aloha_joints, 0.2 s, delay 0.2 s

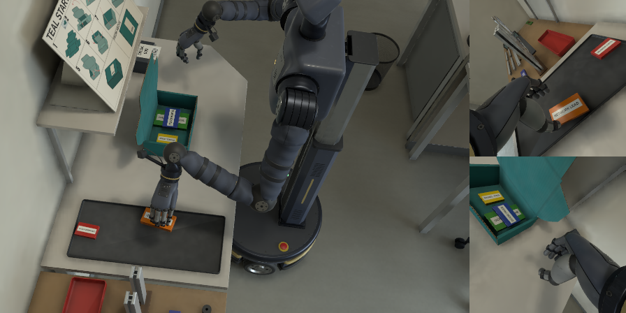R joints 12 46 -19 126 42 -86 20, 426 -238 162, -16 -6 -99, 93 34 -17, 30, tips 15 24 124, 21 69 125, 4 69 125, -13 70 122, -27 71 109. L joints 4 22 -3 111 -15 -109 77, 434 396 99, 0 0 -100, -17 -99 0, 68, tips 15 -5 125, 21 -88 126, 4 -88 125, -13 -88 122, -27 -89 109. Torso joints 775. Base. Camera 261 1092 1531, -3 -55 -83, -99 -10 10
[0.076, 0.385, -0.060, 1.944, -0.265, -1.905, 1.352, 0.71, 0.015, -0.005, 0.125, 0.021, -0.088, 0.126, 0.004, -0.088, 0.125, -0.013, -0.088, 0.122, -0.027, -0.089, 0.109, 0.203, 0.803, -0.340, 2.207, 0.742, -1.502, 0.344, 0.31, 0.015, 0.024, 0.124, 0.021, 0.069, 0.125, 0.004, 0.069, 0.125, -0.013, 0.070, 0.122, -0.027, 0.071, 0.109, 0.775, 0.000, 0.000, 0.000]

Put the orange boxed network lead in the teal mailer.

[0.048, 0.360, -0.076, 1.860, -0.286, -1.799, 1.393, 0.66, 0.015, -0.009, 0.125, 0.021, -0.087, 0.126, 0.004, -0.087, 0.125, -0.013, -0.086, 0.122, -0.028, -0.088, 0.109, 0.203, 0.803, -0.340, 2.206, 0.742, -1.502, 0.344, 0.31, 0.015, 0.024, 0.124, 0.021, 0.069, 0.125, 0.005, 0.068, 0.125, -0.013, 0.070, 0.122, -0.027, 0.071, 0.109, 0.775, 0.000, 0.000, 0.000]
